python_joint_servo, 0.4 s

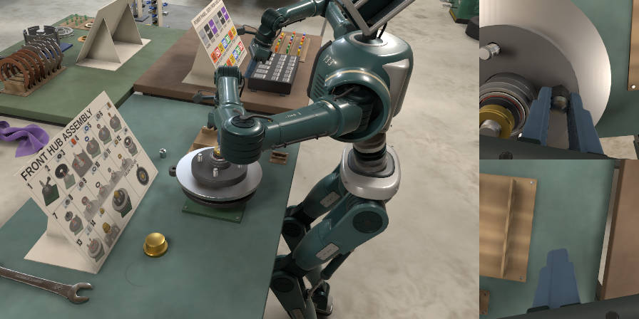R joints 115 72 -110 132 -95 73 41, 393 -246 198, 31 12 -94, 34 -94 0, 0. L joints 91 49 -91 123 -89 90 55, 369 169 157, 0 0 -100, -33 -94 0, 18. Torso joints 407. Base. Camera 126 1195 845, 15 -81 -57, -97 -23 6
right.servo_j([2.000, 1.250, -1.919, 2.311, -1.655, 1.265, 0.724])
right.gripper.move(0.000)
left.servo_j([1.593, 0.862, -1.584, 2.153, -1.559, 1.570, 0.952])
left.gripper.move(0.018)
torso.move(0.407)
base.move(0.000, 0.000, 0.000)

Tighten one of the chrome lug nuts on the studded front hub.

right.servo_j([2.001, 1.252, -1.918, 2.311, -1.652, 1.267, 0.722])
left.servo_j([1.586, 0.859, -1.573, 2.152, -1.553, 1.576, 0.004])
left.gripper.move(0.000)
torso.move(0.406)
